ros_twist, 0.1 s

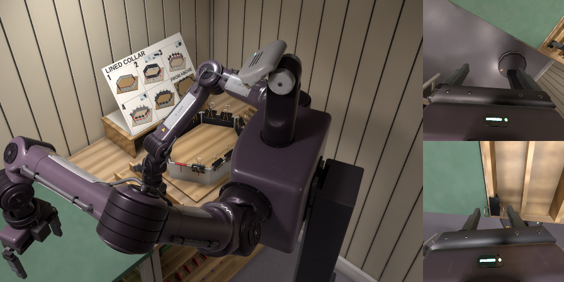R 498 -54 78, 9 26 -96, -33 -90 -27, 61. L 471 396 466, 0 0 -100, 0 -100 0, 110. Base. Camera -115 766 1313, 30 -68 -67, -91 -41 0

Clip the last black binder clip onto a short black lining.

right_twist: {linear: {x: 0.000, y: 0.000, z: 0.000}, angular: {x: 0.00, y: 0.00, z: 0.00}}
right_gripper: {position: 0.023}
left_twist: {linear: {x: 0.000, y: 0.000, z: 0.000}, angular: {x: 0.00, y: 0.00, z: 0.00}}
left_gripper: {position: 0.110}
cmd_vel: {linear: {x: 0.000, y: 0.000}, angular: {z: 0.00}}
